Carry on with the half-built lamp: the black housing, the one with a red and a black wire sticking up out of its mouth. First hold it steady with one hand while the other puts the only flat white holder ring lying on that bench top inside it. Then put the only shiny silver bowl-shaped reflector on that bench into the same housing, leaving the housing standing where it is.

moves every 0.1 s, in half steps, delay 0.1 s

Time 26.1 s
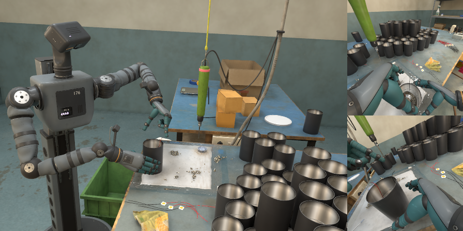C522 R482669538545553572584500446096t515487623i521606624m504607625r487607621l472603603e377660500 L493638550472582451413500549069t515512623i515399625m506457574r490460566l479461560e464595649

R466460449 L556472510
R470464458 L542480510
R478472471 L529484507
R487484483 L516490504
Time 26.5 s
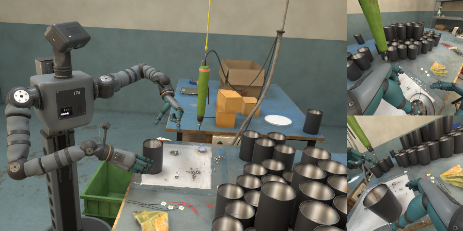C522 R475661527546553572584500446096t515487623i521606624m504607625r487607621l472603603e370655490 L505632552472582451413500550069t515512623i515399625m506457574r490460566l479461560e467596648

R494494493 L504496501
hold
hold
hold
hold
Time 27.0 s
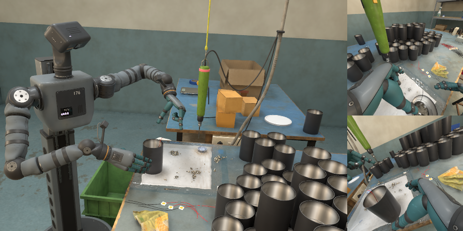C522 R475660526546553572584500446096t515487623i521606624m504607625r487607621l472603603e369653488 L507631552472582451413500549069t515512623i515399625m506457574r490460566l479461560e467597647

hold
R497500503
L498498501
hold
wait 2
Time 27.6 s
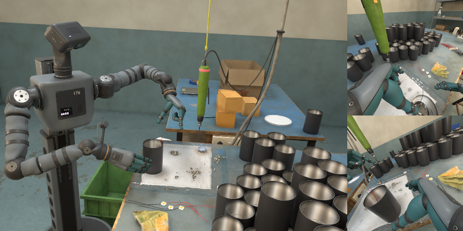C522 R475660526546553572584500446096t515487623i521606624m504607625r487607621l472603603e369653488 L507631552472582451413500549069t515512623i515399625m506457574r490460566l479461560e467597647

hold
hold
hold
hold
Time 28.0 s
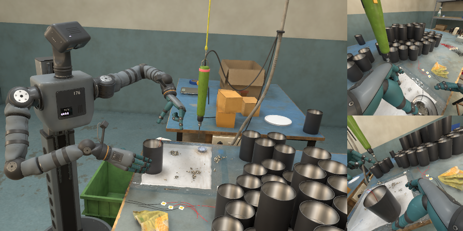C522 R475660526546553572584500446096t515487623i521606624m504607625r487607621l472603603e369653488 L507631552472582451413500549069t515512623i515399625m506457574r490460566l479461560e467597647

hold
